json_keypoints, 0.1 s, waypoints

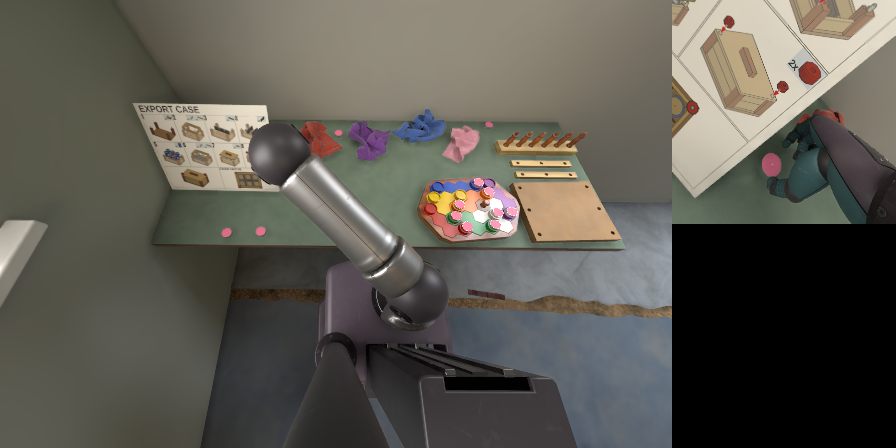R 595 346 46, 0 0 -100, 96 29 0, 30, tips 15 16 125, 15 78 126, 7 44 74, -10 40 66, -21 39 60. Base. Camera 2 156 796, 41 0 -91, 0 -100 0
{"arm": {"points": [595.2, 346.9, 165.8, 570.9, 339.2, 45.9, 618.9, 353.5, 45.7], "thumb": [15.1, 15.8, 124.6], "index": [14.8, 78.3, 125.5], "middle": [6.6, 43.5, 74.0], "ring": [-9.9, 40.1, 65.9], "little": [-21.5, 39.4, 59.5]}, "base": [0.0, 0.0, 0.000]}

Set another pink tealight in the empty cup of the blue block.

{"arm": {"points": [595.3, 345.4, 139.2, 571.0, 337.5, 19.3, 619.0, 351.9, 19.1], "thumb": [15.0, 15.9, 124.6], "index": [14.9, 78.9, 125.5], "middle": [6.6, 43.6, 73.5], "ring": [-9.9, 40.1, 65.1], "little": [-21.3, 39.4, 59.6]}, "base": [0.0, -0.7, 0.000]}
